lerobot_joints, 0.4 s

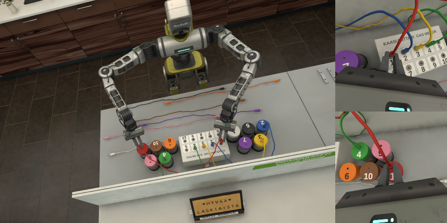R joints 105 63 -115 87 86 -41 18, 596 -369 144, 61 11 -78, 17 -99 0, 12. L joints 95 27 -104 73 85 -45 22, 652 97 143, 53 -29 -79, -47 -88 1, 12. Torso joints 427. Base. Camera 1112 -72 1351, -50 -7 -86, 14 98 -17
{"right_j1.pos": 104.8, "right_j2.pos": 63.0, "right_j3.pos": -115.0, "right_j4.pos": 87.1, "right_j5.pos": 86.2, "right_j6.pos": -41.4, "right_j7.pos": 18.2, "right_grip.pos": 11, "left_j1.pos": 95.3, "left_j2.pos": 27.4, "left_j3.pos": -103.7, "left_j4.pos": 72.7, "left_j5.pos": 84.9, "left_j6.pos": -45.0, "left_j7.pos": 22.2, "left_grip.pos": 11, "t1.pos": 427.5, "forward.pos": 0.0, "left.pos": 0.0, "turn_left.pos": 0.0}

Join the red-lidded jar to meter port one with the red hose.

{"right_j1.pos": 104.0, "right_j2.pos": 62.8, "right_j3.pos": -115.1, "right_j4.pos": 86.9, "right_j5.pos": 85.7, "right_j6.pos": -40.5, "right_j7.pos": 18.4, "right_grip.pos": 0, "left_j1.pos": 94.8, "left_j2.pos": 27.7, "left_j3.pos": -104.1, "left_j4.pos": 73.4, "left_j5.pos": 83.5, "left_j6.pos": -43.9, "left_j7.pos": 23.3, "left_grip.pos": 0, "t1.pos": 427.5, "forward.pos": 0.0, "left.pos": 0.0, "turn_left.pos": 0.0}
